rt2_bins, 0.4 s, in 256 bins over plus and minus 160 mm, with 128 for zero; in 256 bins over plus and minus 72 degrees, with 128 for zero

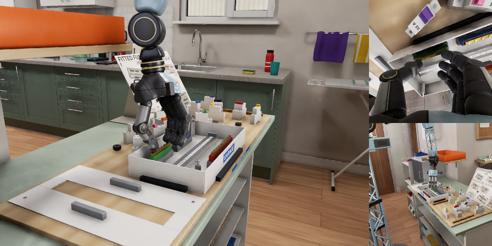R 586 -180 83, -13 6 -99, -78 -62 7, 39, tips 0 -32 175, 30 33 178, 0 31 178, -30 31 178. Camera 584 564 352, -7 -96 -29, -100 7 2

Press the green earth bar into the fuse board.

0 127 129 116 128 128 129 184 128 128 128 128 127 128 128 128 128 128 128 128
